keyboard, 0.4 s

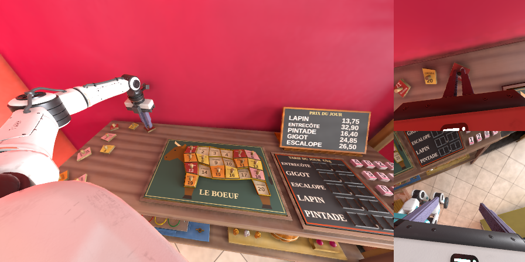R 465 198 -96, 0 100 0, 81 0 -59, 128. L -277 440 618, 3 99 17, 98 0 -18, 11. Base. Head 36 38. Camera 467, 0 62 79, 100 0 0

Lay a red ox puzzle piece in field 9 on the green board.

L> d5 r25 s3 e2 x11
